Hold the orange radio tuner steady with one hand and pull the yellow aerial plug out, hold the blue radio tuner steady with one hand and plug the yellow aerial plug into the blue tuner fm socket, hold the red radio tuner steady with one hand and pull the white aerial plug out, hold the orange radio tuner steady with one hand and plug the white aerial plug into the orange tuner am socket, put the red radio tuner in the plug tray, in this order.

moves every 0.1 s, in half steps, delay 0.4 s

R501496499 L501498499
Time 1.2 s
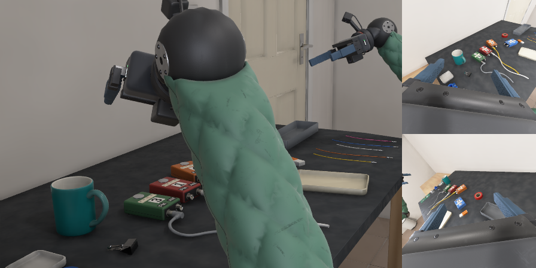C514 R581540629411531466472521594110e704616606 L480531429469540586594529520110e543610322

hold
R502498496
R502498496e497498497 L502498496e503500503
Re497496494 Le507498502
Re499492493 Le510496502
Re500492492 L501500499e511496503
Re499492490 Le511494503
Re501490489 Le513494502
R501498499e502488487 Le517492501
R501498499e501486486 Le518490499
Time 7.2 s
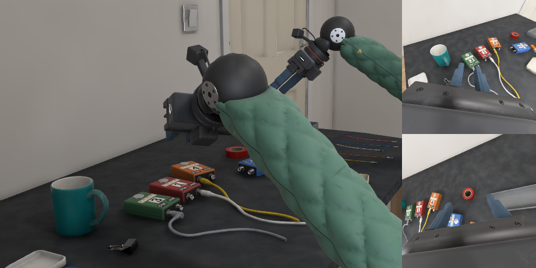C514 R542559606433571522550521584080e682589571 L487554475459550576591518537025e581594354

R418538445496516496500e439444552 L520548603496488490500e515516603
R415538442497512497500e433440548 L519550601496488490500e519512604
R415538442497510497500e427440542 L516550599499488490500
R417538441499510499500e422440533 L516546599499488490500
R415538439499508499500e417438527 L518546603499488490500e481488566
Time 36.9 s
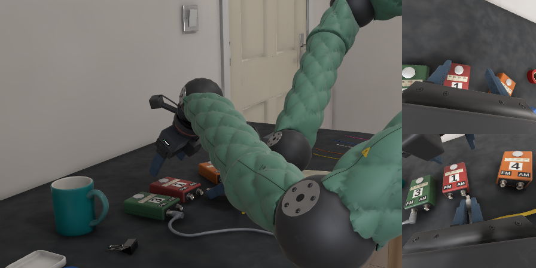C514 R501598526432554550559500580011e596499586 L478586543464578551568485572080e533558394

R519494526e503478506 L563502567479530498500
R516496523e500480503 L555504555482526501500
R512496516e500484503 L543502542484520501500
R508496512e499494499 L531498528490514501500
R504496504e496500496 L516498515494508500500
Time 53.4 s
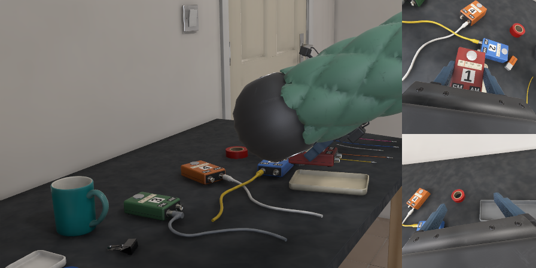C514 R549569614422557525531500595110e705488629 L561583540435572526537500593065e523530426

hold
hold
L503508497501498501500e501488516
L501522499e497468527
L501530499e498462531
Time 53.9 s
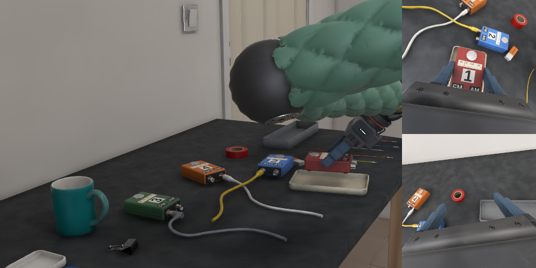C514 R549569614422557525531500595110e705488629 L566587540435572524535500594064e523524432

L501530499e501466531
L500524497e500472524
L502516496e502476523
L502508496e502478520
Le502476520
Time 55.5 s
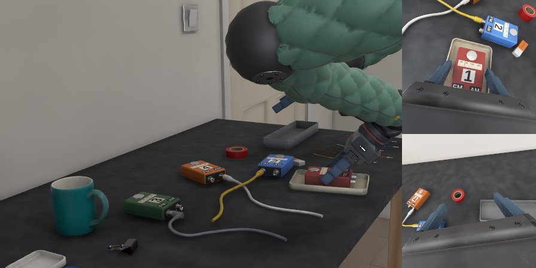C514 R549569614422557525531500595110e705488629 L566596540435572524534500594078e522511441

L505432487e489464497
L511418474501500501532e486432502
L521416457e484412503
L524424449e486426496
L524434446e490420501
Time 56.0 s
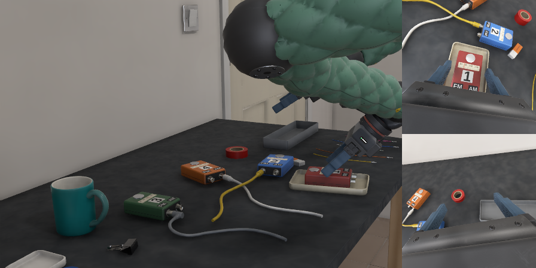C514 R549569614422557525531500595110e705488629 L566588540435572524534500594078e520506440

L522450456e494428505
L516462470e497452503
L511478479499498499500e499480501
hold
L502498496
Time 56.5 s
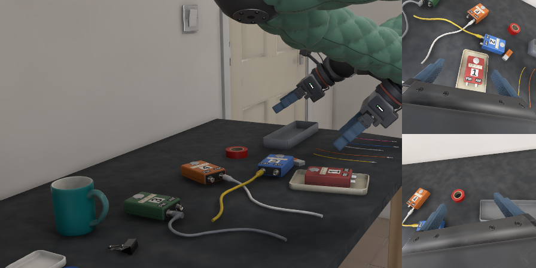C514 R549569614422557525531500595110e705488629 L572570528434571525535499594110e517485440

hold
hold
hold
hold
L502498496
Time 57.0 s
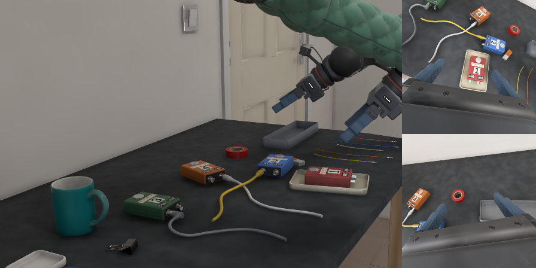C514 R549569614422557525531500595110e705489629 L573567526435572524534500594110e517482440

hold
hold
hold
hold
hold
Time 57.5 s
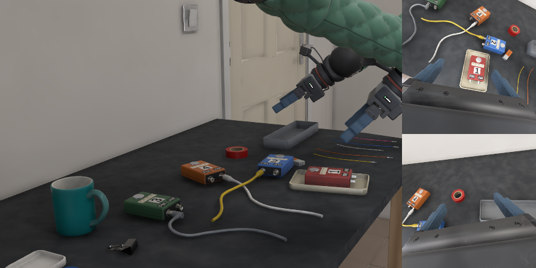C514 R549569614422557525531500595110e705489629 L573568526435572524534500594110e517482440

hold
L501498499
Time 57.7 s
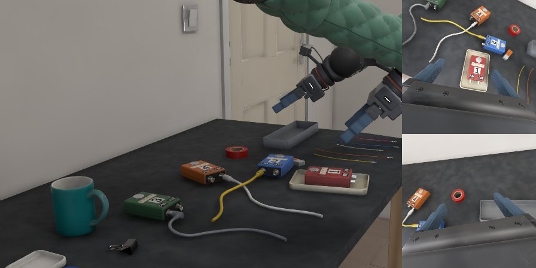C514 R549569614422557525531500595110e705489629 L573568526435572524534500594110e517482440

done
